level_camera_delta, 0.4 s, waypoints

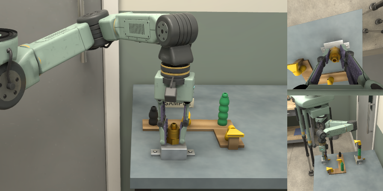R 74 399 782, 1 100 0, -98 1 19, 29. Base. Camera 1291, 0 36 93, 100 -1 0

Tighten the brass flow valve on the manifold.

R502501500502609501471 B500500500
